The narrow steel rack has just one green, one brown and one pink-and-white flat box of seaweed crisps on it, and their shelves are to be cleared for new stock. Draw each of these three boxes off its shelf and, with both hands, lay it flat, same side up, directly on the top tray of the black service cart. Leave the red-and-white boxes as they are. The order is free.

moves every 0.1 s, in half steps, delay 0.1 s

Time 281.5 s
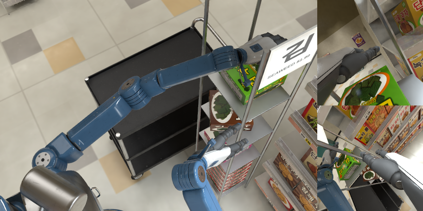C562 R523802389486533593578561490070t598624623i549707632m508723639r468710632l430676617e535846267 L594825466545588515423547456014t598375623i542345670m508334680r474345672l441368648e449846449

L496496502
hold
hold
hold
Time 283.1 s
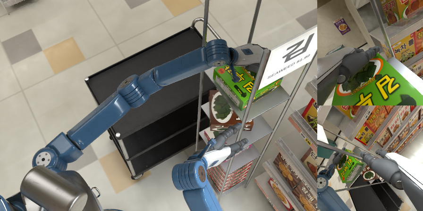C562 R523802389486533593578561490070t598624623i549707632m508723639r468710632l430676617e535846267 L577833456526596494412521458014t598375623i542345670m508334680r474345672l441367648e447849453

L436496467497512504500l501501501
L436498471497512504500l501501501
L438498475497512504500
L440498479496510502500i500501501
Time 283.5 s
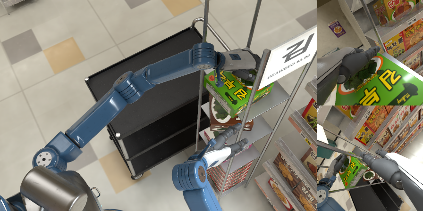C562 R523802389486533593578561490070t598624623i549707632m508723639r468710632l430676617e535846267 L565833449525596493409521466015t598375623i542344669m508334680r474345672l441367649e441855461

L448498481496508502500l500501500
L460498487499506503500
L479498493
L491498496i499502501l500499500
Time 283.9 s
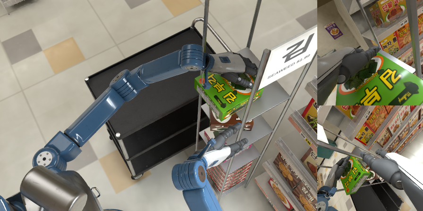C562 R523802389486533593578561490070t598624623i549707632m508723639r468710632l430676617e535846267 L556833446525596491407521470015t598375623i542344670m508334680r474345672l442368649e437859466

L497498499
hold
L497496499498500501500i501496499m500494498r499494498l498495498
L501480502496498500500i502485494m500482493r498483493l496487494
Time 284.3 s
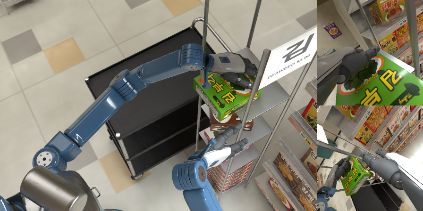C562 R524802389486533593578561490070t598624623i549707632m508723639r468710632l430676617e535846267 L556833446524597490407520470015t598375623i541344670m508334680r474344672l442367649e437859466

L506462504492492497500i504471485m500476488r497476488l495481491
L503452496482484496500m500475486r497476486l495481489
L494456487475478495500i503479485m500477485r497479486l496483488
L487460482473474496500i503484486m500481485r498482486l496485487
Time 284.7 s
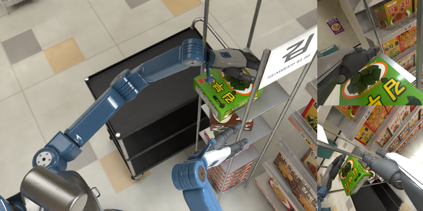C562 R524802389486533593578561490070t598624623i549707632m508723639r468710632l430676617e535846267 L557826445526595483410518461043t598375623i545316656m508305666r471317658l435345638e438855464

L482464478473474496500i503484484m500481483r498483485l496486486e501490497
L477464476473474496500i502486484m500483481r498484483l497487486e501494497
L473466478473474496500i501490488m500487486r498488486l498491489
L470466477473474496500r499493492
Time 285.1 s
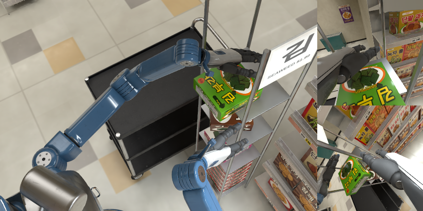C562 R523802389486533593578561490070t598624623i549707632m508723639r468710632l430676617e535846267 L554819440535589470420511441065t598375623i548296636m508281644r468294638l431326619e438853464

R496498506 L469466478473476496500
R488498526501500497500 L464464478473476496500l499498497
R479500551 L462464483473476496500
R468502570500500496500 L460464487473476496500
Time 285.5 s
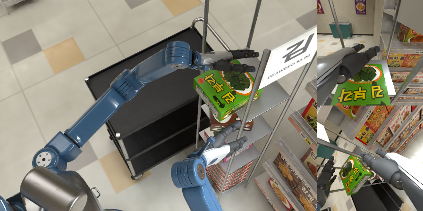C562 R523802392486533593579561491070t598624623i549707632m508723638r468710632l430676617e535846268 L548811435545580461433501426069t598375623i549292632m508277638r467290633l431326619e438854464

R463504577499500494500 L460466491471476496500e490486507
R463504581500500491500 L460468491471476496500e471474522
R468506583500500491500 L462472495473476496500e457466530
R494506581500502491500 L463476498473476496500e458468528
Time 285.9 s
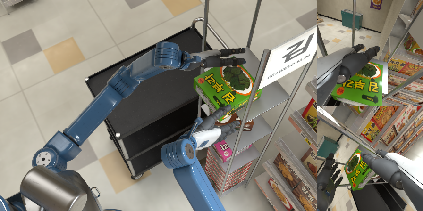C562 R516803409487534593582557491070t598624623i549707632m508723639r468710632l430676617e533842281 L541804433556569455448487416069t598375623i549292632m508277638r467290633l430326618e435851466

R526504574500502491500 L470484502471478496500e465482524
R551506562501502493500 L476492505470478497500e465490524
R558506549504502496500 L483502506470480497500e472500521
R556506539505504497500 L486508512469482496500e482520518
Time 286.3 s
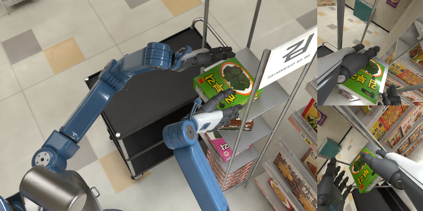C562 R522805424489536593585552490070t598624623i549707632m508723639r468710632l430676617e531840291 L536801434567557452463470412069t598375623i549292632m508277638r467290633l430325618e426847472

R552504532505504497500 L489512514469484496500
R546504529505504497500 L496514520470488495500
R541506524504504500500 L501516520473492496500
R534506519504504500500 L505516520476494496500
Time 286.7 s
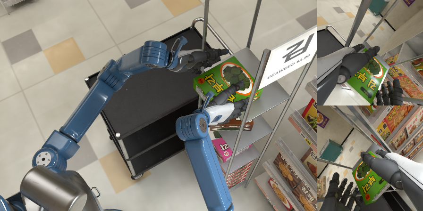C562 R532806432490534594586551491070t598624623i549707632m508723639r468710632l430676617e531843295 L535804438575543449471452417069t598375623i549292632m508277638r467290633l430325618e423852476

R530506514504504500500 L508512516480496496500
R516504505504502500500 L506506508487498497500
hold
hold
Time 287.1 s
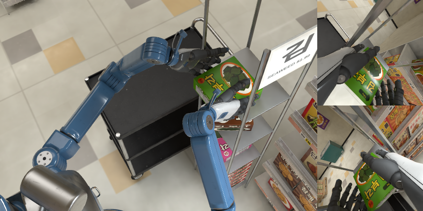C562 R538808435491532594585551491070t598624623i549707632m508723639r468710632l430676617e531845296 L537806441577534446472442423069t598375623i549292632m508277638r467290633l430325618e423859477

hold
R498496496
hold
L500500496
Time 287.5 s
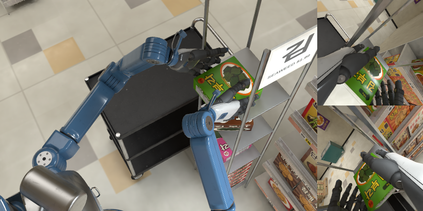C562 R537807435492531595585551490070t598624623i549707632m508723639r468710632l430676617e531845296 L537806441577534446472442423069t598375623i549292632m508277638r467290633l430325618e423859477

R501498497 L501500493
hold
R498496496
hold
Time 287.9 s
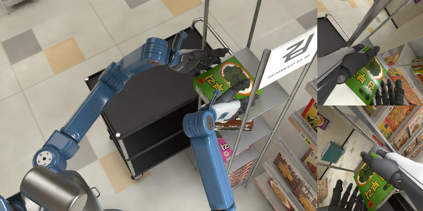C562 R538807435492531595585551490070t598624623i549707632m508723639r468710632l430676617e531845296 L537806440577534446472442423069t598375623i549292632m508277638r467290633l430325618e423859477

hold
R495494494505494502500i499495507m500495506r500495506l501497504 L495492494496506497500i500504506m500505507r501504506l501502503
R492492493509488504500i499493509m500493508r501493508l501495506 L491490491491512496500i499506508m500507509r501507508l501504505
R493492490510486506500m500494507 L493490490490514494500i499506507r501506507
R492492493507488505500i501503496m500501500r499500500l500500499 L495490489492512493500i500498497m500497496r500499498l499497496
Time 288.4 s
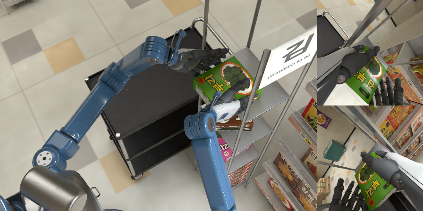C562 R537807435488529595585553495066t598624623i548703638m508719644r468706637l431673620e532847295 L536805440575532442468441426066t598375623i548296637m508280643r468293637l431327620e423860477

R490492498506492504500t499501499i501504495m500499501r500499501l500501499 Li501497496m500498497r500499499
R491494500t496503499i500503497m500497504r500498503 L498492487496506497500t499500499m500501501r500501501l500498497
R490492498t493505498i500499501m500495506r501496505l500499502 L496490488496504497500t499499499i500501501m501504505r500504505l500501501
R489486496t492505498 L494484487t499499499
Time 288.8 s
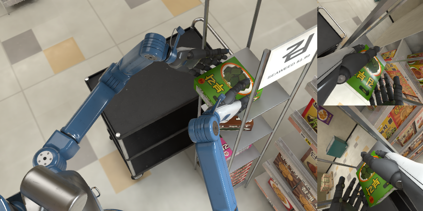C562 R536806434483526595584554500067t596625622i548705635m508721641r468708635l430674619e533848294 L535804439573529438464439429068t597375623i549295635m507277638r467290633l430325617e423862478

R487478496t493505498 L491478487t495496499i499503504l500502503
R484474495t495503498 L490476485t495497499i499504505
R487480496t496502498 L495482485m501504505r501504505
Lt497498499m501504505r501504505l500501501
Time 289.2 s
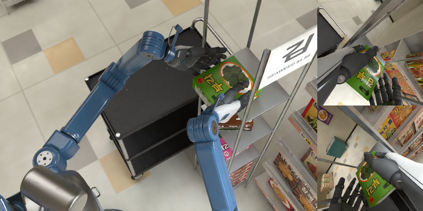C562 R535803433483526595584554500058t587631620i548701641m508720643r468707637l430673620e532846294 L534801439573529438464439429062t593372622i548298639m508278639r467291634l430326619e423860477

Rt499501499 Lt496497498i500502503m501504505r501504505
Lt495497498i500503503m501504506r501504505
Rr500497504 Lm501505506r501504505l500499499
Lt497499499r501504505
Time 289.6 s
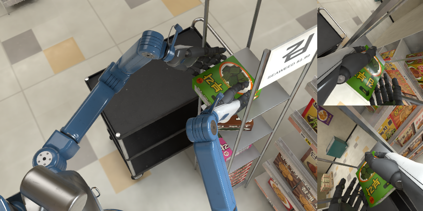C562 R535802432484526595584554499057t585633618i548701641m508720643r468707637l430673620e532845294 L533800438573529438464439429057t588368620i547301643m508279641r467292635l430328621e423859477

Rt499500500 Lt498499499r501504505
R482494496t499501500m501497504r501497503l501500500 L489494483l501500500
R466490486m501496505r501497504 L473490473m501505506
R449484474 L456484462
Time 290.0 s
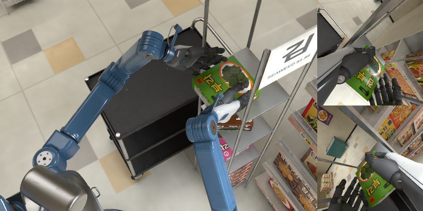C562 R534802432484527595584554499056t584633618i548701641m507720642r467707637l430673620e532845294 L533800438573529438464439429053t585367619i547307649m508279641r468293636l430327620e423859477

R436480465l500499501 L443480453l500501501e488500508
R421480459e501502493 L429478448m500505506l500502502e468484521
R410480458t500499500 L419480446e454482525
R402486462l500498502 L412486450l500502502e455484522
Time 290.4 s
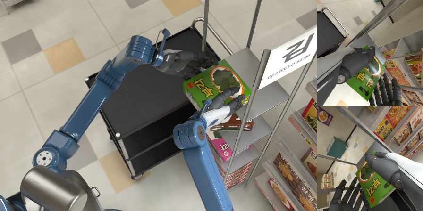C562 R523799425484526595584554499055t584634618i548701641m508720643r467707637l431673620e532843291 L522797431574528439464439429052t585367619i547307649m508280642r468293636l431327620e418857480

R402490466 L410490454l501502503e442482527
R402500473 L407498462e438492529
R397508482504492503500l500498503 L404508470l501503503e425500533
R401524498m501496504 L409524488m500505505e413514537
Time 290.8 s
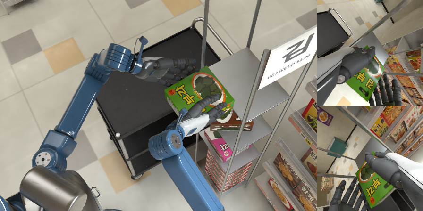C562 R504798417485526595584554499056t584633618i548701641m508719643r467707637l431673620e531839290 L503796423574528439465440429052t585367619i547307649m508280643r468293637l431328621e405852486

R410540516506492504500l500497503 L416540506r501504504l500502502e412538538
R424552536 L431554528m500505506r501504504l501503504
R442564549506494504500r501497504l500498502 L449564541
R457568557507494505500m501495507 L464570549r500503504l501502503
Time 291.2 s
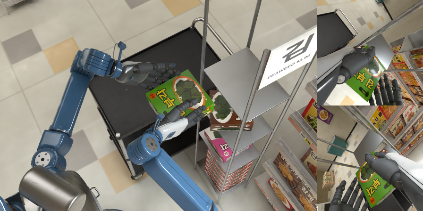C562 R487805419484525595584555500056t584633618i548701641m508719643r467706638l431672621e530839296 L485804426574528439464440428051t585367619i547307649m508281644r468294638l431329622e387856493

R467570559510492506500m501494507 L475572553i501495494m500504505
R473568558 L480570555
R475568557509494504500 L482570554496506497500m501505506r501503504
R474568560510494506500m501497503 L483570555496506497500i500496495m501506507
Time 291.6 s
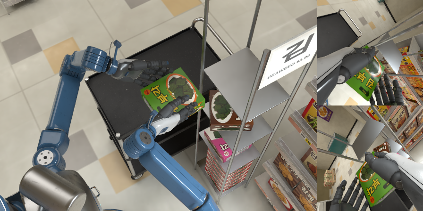C562 R481820431482522596583556502055t584633618i548701641m508717646r468706639l431671622e530846304 L479819439573529438464440429052t585367619i547307649m507280643r467294637l431329623e369870497

R475568562512494505500m500497503r500498502 L484570557496506497500
R475570562510494506500l501499502 L484570557
R476570559511494508500m500498502 L483572555496506497500
R476570559513494507500 L483572555m501506507
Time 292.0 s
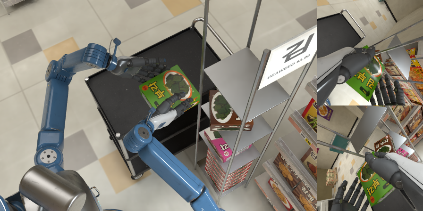C562 R478834443482519596582557504055t584633618i548701641m509717647r468705639l431671623e529856312 L475834453572529437463440429052t585367619i547307649m508281643r467294638l431329623e349880497

R476570559512494505500 L483572555
R479568560510494506500 L486572556495504498500l500501501
R481568561510494506500 L488572557
R486570561513494507500 L491570558496504497500
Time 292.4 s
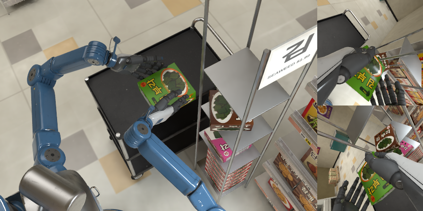C562 R474848456481515597581559507055t584633618i548701641m509717647r468705639l431670624e527866319 L471849466571529436462440430052t585367619i546307649m508281643r468294638l432329623e327882493

R488570562 L497570560496504497500m501507507
R494568564512494505500r500497503 L501570560496504497500
R499566565512496505500 L506570562
R506566566510496506500 L514568563m500507508
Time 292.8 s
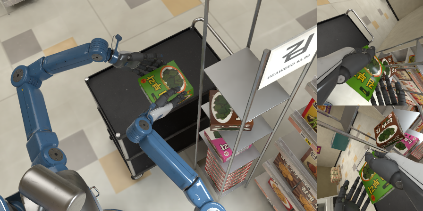C562 R473863468480511597579560510055t584633618i548701641m509717647r468705639l431670624e524877326 L470864481570529435461440430052t585367619i546307649m508281643r468294638l431329623e312875489

R514564567510494506500 L520566562496504497500
R521562568m499499501 L527564563
R522560567509496504500r501495506 L533564562
R525558568509496504500 L537562560
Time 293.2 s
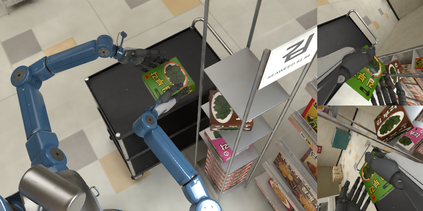C562 R477877482479508597578561512055t584633618i548701641m509716647r468705639l432670624e520887330 L473878496570529435460440431052t585367619i546307649m508281643r467294638l431330623e314879489

R530558568 L539560559m501507508
R531556567 L542558557
R533558566506496504500e478518527 L546560555
R533556566m500500499e484478530 L546558555
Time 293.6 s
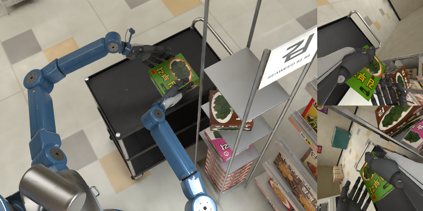C562 R485890496479506597578562513054t584633618i548701641m508716648r468705640l432670624e516894335 L480892511570530435460440431052t585367619i546307649m508281644r468294638l431330623e324892491

R536556567e485446537 L547560553495504498500m500507508
R537554564e478460540 L548560552r501503504
R539556563e466498544 L549560549l501500500
R538558562e458526546 L551562548496502496500m500508509
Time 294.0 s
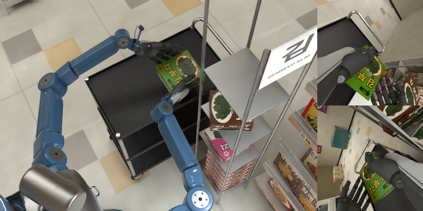C562 R493903510479505598577562514054t584633618i548701641m508716647r468705639l432670624e513887341 L489904525569530434460439431052t585367619i546307649m508281643r468294638l431330623e338902492

R535560561e451534549 L550562546
R531560558505498502500e446532552 L548564543m500507508r501502502l500502503
R530558555 L545562540
R524552548 L539556534l500502502
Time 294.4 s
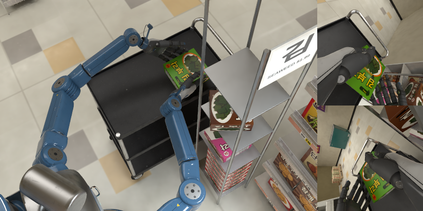C562 R503916523478505598577562514054t584633618i548701641m509716647r468705639l432670624e505891349 L498918538569529434460440431052t585367619i546307649m508281644r468294639l432329623e353909492

R521544541m499500499 L535550525m500507508
R512534532e441534543 L530540514
R505528524r500495506l500499500 L523530506
R499516516m499501499 L517518498
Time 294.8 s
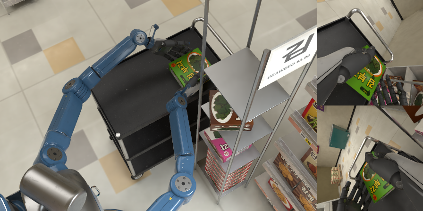C562 R510927531479506598578562513054t584633618i548701641m508716648r468705639l432670624e496895357 L504930546569529434460440431052t585367619i546307649m508282645r468296640l432331625e365913491

L510506493
R488498504r500495505
Rl501496504 Lr499500499
Rr499495505
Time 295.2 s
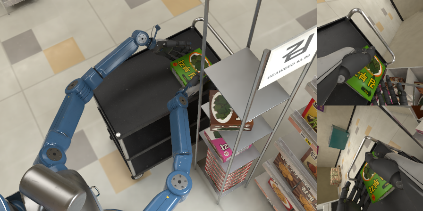C562 R511930533479506598578561513055t584633618i548701641m508717647r469705640l432670624e493897359 L506932548570530435461440430051t585367619i546307649m508282646r469296641l432331625e368913490

Ri500504495m499503496 Li501494493r499497497
R493496495t502499501m499504495r499497504l500499502 L501498493t501501501i501493493m499504505r499498498l500500499
R498494483t506497502i501505494m500504494r499501499l499502498 L496496502t506504502i501493492m499500500r499495494l499497496
R507488474t508495503i501505493m500505493r499504494l498506494 L492490511t510506503i501493492m500496494r499494492l498494493
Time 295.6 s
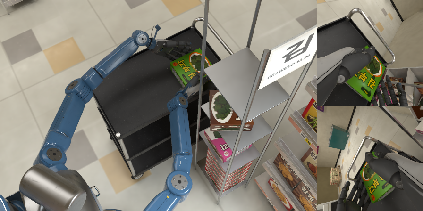C562 R511930533479506598578561513056t584633618i548702640m508717646r469705640l432668625e493897359 L506932548570530435461440430052t585367619i547305647m508282646r469295640l432331625e368913490

R512480470t509495503m500505493l498507491 L490480516t510506503i501493491m500496494r499496494l498493492
R508458471t508495503r499505494 L487454511t507505502m500493490
R496428479i500503495 L485426501i501493491m500494492
R484406481 L478406496e496460513
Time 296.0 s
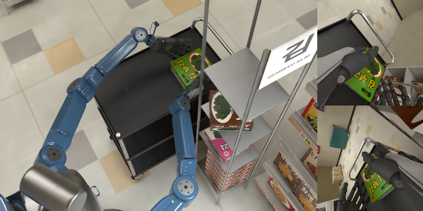C562 R513926528478504598577562515064t595627622i548704637m508720643r468709634l430675617e500897353 L504928551569527433459439433062t596374622i547300641m508283646r468293637l430324616e370911491

R479400479 L473400491i501494492
R480424483m500503496 L476424492
R491462491 L489462492
hold
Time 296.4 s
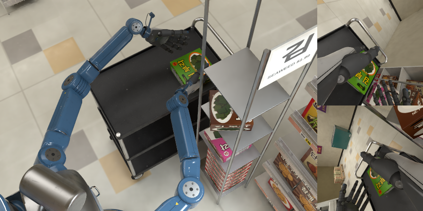C562 R509908525478503598577562515066t598625623i548704637m508720643r467710633l430675617e505888350 L500910550569527434459439432066t597375622i548296636m508280643r468294638l430324616e365904493

R502500499
Lm500497496l500501501
R487492487500500500500e498496501 L492496475506506499500i500502502m500502502r500501501l501504505
R472490471499500503500e508494494 L486498440516516496500i499506507m500507508r501506506l502508509
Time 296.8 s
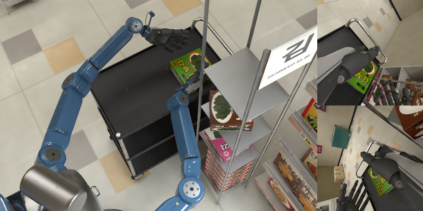C562 R510908525478503597577562516067t598625623i548704637m508721641r467710633l430675617e505888350 L500910550569527433459439433066t597375622i548295636m508280643r468294638l430324617e366904493

R458488456497502504500 L479500419522524491500i499510510m500512512r501510510l503510512
R452490448496502504500 L478504415522528487500i499509508m500510509r501510509l503512512
R446490442496502506500 L475508423521528483500i499508506m500509507r501508506l503513512
R444488437496502506500 L476510429519528479500i499507504m500508505r501507504l504518512
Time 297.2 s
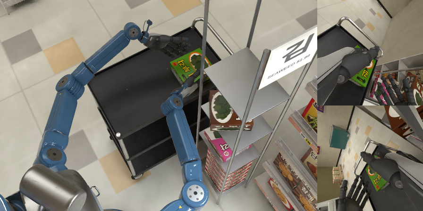C562 R502906517479505598575564513067t598625623i548704637m508721641r467710633l430675617e509887345 L496911536561534428446451432051t597375622i546310652m508296660r469308653l433335630e356908492

R443488430496502506500e524486472 L475512432520528477500i499507504m500508504r501508504l506522513
R445486427496502506500e529460468 L477516431519524475500i498513506m500514507r502514507l503511506
R451486424496500504500e527462469 L478516433521520474500i497521510m500523511r502513507l503512506
R454486422494500505500 L478518435524516472500i498514507m500516508r502515508l502509504
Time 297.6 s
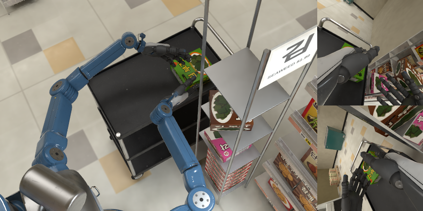C562 R491904504483506598573568508067t598625623i548704637m508721641r467710633l430675617e515884338 L491914522552537423428471437039t597375622i545322659m508309669r471321661l439359645e346914490

R461486419494500505500 L481518436527510473500i498516507m500517507r502516507l502508503
R468484418496500504500 L484524437527506473500i500502501m500501501r500500499l500499500
R478484415495500503500 L486522437528502475500t499499500i500502501m500502501r500501500l501500500
R483484412495500503500 L489524438528500475500t496497499i499503501m500504501r500503501l501502501
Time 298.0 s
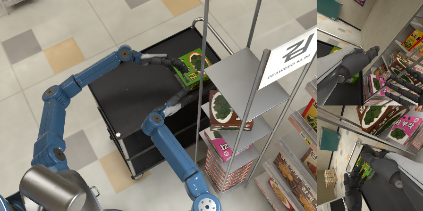C562 R483902487484510598571571504067t598625623i548704637m508721641r467710633l430675617e521880330 L487918509554542427420498440018t597375622i542341669m508330679r473338670l441366648e335922485

R494482411495500503500e528480448 L492524439529498477500t493495498i499506502m500507502r501508504l501504501e459540467
R501484412494500501500 L495526440529494478500t493495498e463540467
R512482413493500499500 L497522441530492480500t504503501i500501501m500501501r501504501l500500499e465538466
R519484412 L500522442530490480500e470536466
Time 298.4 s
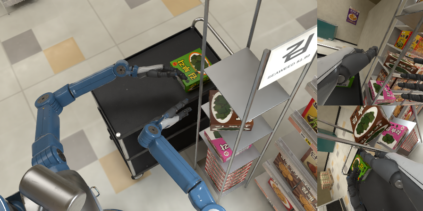C562 R482899469485514598570572500067t598625623i548704637m508721641r467710633l430675617e527876319 L486924497563547439424525441010t591371621i541345670m508334680r474342671l442369649e324928478

R529482416495498498500 L502520445531488482500e472526471
R536486419495498498500 L503522445531488487500e474516479
R537486430495498498500 L504518446528488488500e487528475
R535488440495498498500 L507512452524490490500e507568456
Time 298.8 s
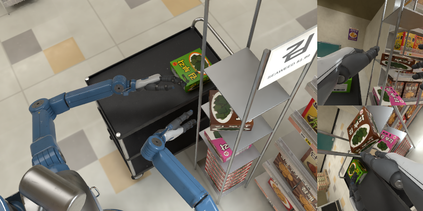C562 R487896452486518597570571497067t598625623i548704637m508721641r467710633l430675617e533872304 L487929487574551457433548443015t597375623i541344670m508334680r474344672l442368648e316932473

R532488448496498497500 L508508458521490492500e524600436
R535490449496498497500e512504443 L510508457522488495500e534604425
R539488444496498497500e512512438 L511506450525486496500e540604415
R544486440496498497500 L512506443527484500500
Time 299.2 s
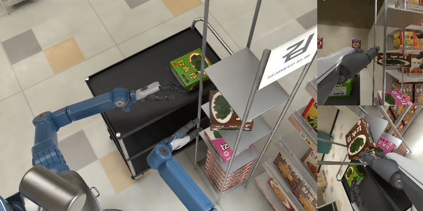C562 R494894441485521597571570495067t598625623i548704637m508721641r467710633l430675617e536870290 L489932479580553473442561447015t597375623i541344670m508334680r474344672l442368648e319950460

R548488436496498496500 L513502433529484508500
R554486433496500496500 L517494427530484514500
R556486429496500496500 L519486426524490526500
R557486431496498496500e498488411 L520478428517496534500
